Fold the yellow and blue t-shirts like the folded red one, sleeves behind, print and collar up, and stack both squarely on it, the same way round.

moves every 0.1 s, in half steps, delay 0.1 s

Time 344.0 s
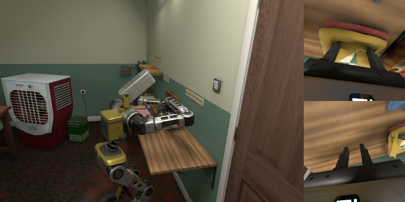C518 R541667599508598515479487597030e560620523 L546695669526596506478500598071e460644675

L497486501
L496470500500502500494
L493458496499502502500
L488454496499500506494
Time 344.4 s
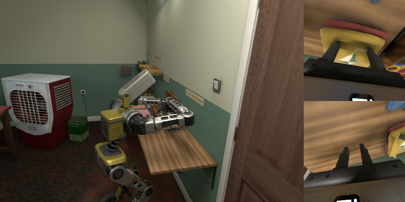C518 R541667599508598515479487597030e560620523 L545692669526596505479501598068e459643675

L484456496498500508497
L480454492497500510497
L472452490499500511500
L470450489499500511495
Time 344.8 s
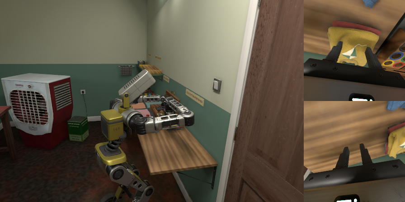C518 R541667599508598515479487597030e560620523 L542683668521598503479501598059e459638676

L468454488496500512500
L466458487496500512495
L463460488499500511500
L462462487499500511496
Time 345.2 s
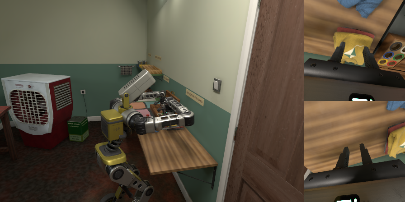C518 R541667599508598515479487597030e560620523 L535672665513599502479501598049e458633677

L460464486496500512500
L458466485496500512496e487474504
L461468484499500511500e484470505
L463474485499500511500e485466503
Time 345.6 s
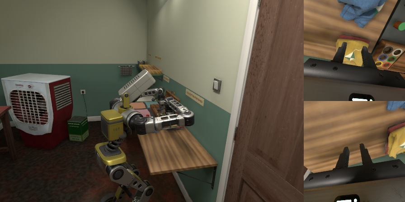C518 R541667599508598515479487597030e560620523 L525664662505600500479501598041e455627678

L471480487498500508500e485470503
L479490493497500505500e487482503
L488492496e495490502
Le500496500
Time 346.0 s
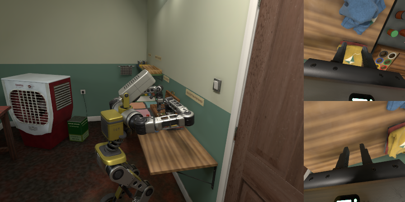C518 R541667599508598515479487597030e560620523 L519660659500600499479501598041e452623679

hold
hold
R495500502498496499500 L496500500
R488502501498490499503 L491502500
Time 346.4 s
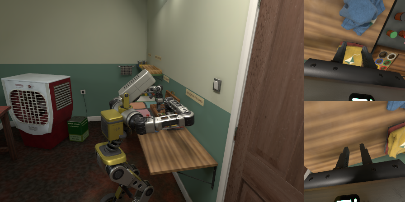C518 R541667599508599515479487597030e560620523 L519660659499600499479501598041e452622679

R481504502498482499500 L485504499
R474506502498476499503 L480506499500502500503
R467508503498470499500 L474506498
R463510506498466499503 L471506499500502500500
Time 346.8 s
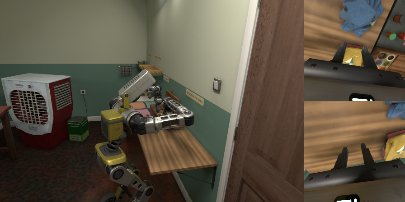C518 R536668599507599515465489593036e560620525 L515661659500600499479501598044e448623680

R461510505496466498500 L470506498502502501500
R463510506496466498503 L470508498502502501503
R463512506496464498500 L469508500500502500500
R462512508498464499503 L470508500
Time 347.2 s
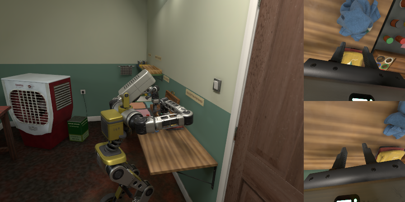C518 R529670600505599514444491583042e560621529 L510662658499600500481500598047e444624681

R462512508499464497500 L471506499500502500500
R465512507499466497504 L470506498500504500504
R466514509497466496500 L470508498
R468514510499464497504 L470508498500502500504
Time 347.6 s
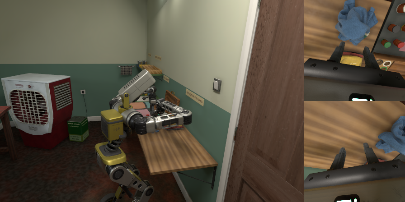C518 R521672602503599514424493565049e559623534 L503663658500600500482500598051e437625683

R468514510499464497500 L470508498500504500500
R466514509499466497504 L470508498500506500504
R464514513501466498500 L469510500
R466514514501464498505 L470508498500504500503
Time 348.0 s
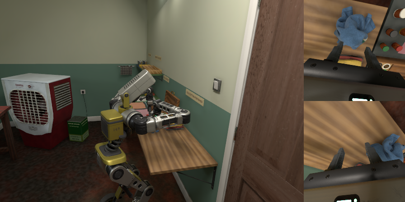C518 R513676604501599514408496540057e557625541 L496665658500600500486500599059e429627683

R469516513499464497500 L470508498500506500500
R469516513499466497504 L470508498499506502504
R468516515501466498500 L470508498499506502500
R468516515501466498503 L471508499500504500503
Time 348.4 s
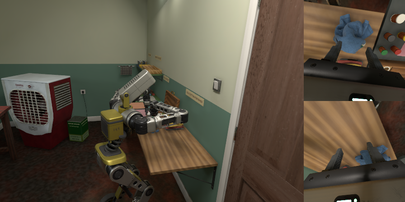C518 R506679607499599513402497518066e555626546 L490667657500600500489500599066e424628683

R473516513501470498500 L474508498500504500500
R478514511499474497500 L478508500500504500500
R484510510499480497500 L483506498
R487506507501486498500 L489502499500502500500
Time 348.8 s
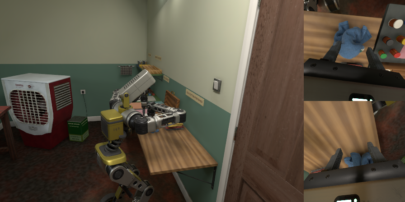C518 R500682610498599513400499493069e552628552 L484669657500600500492500600069e418629683

L496500500
hold
R500500500
hold
hold
